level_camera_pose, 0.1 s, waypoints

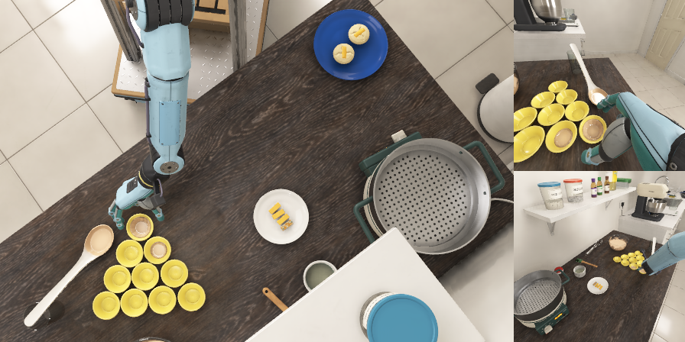R -320 1361 54, 8 84 -54, -99 0 -14, 84, tips 15 -3 124, 24 96 126, 6 96 125, -10 40 66, -21 39 60. Camera 1434, -2 99 13, 100 2 0
R420840264508584446401500486084t500500500i500500500m500500500r500500500l500500500

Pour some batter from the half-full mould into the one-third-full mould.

R417845262508583445401500486085m500501500
